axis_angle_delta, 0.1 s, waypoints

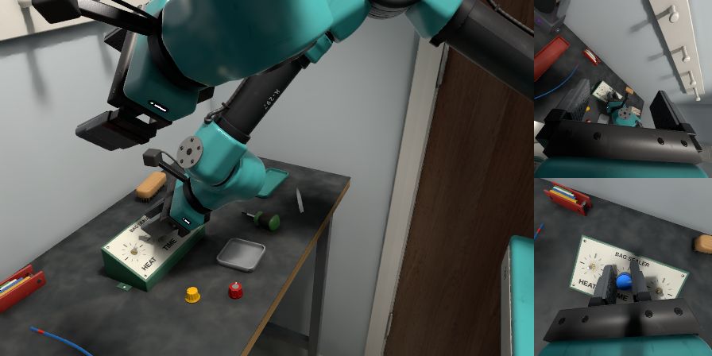R 743 33 76, 76 24 -61, 43 -88 20, 24. L 592 236 407, 88 -11 -47, 23 -75 62, 94. Camera 286 554 542, 36 -80 -49, -91 -42 1

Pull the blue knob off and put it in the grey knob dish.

right position: -0.6 -0.1 1.3; rotation: -0.62 -0.48 -0.63 0.2; gripper: 0.1
left position: 0.0 0.0 0.0
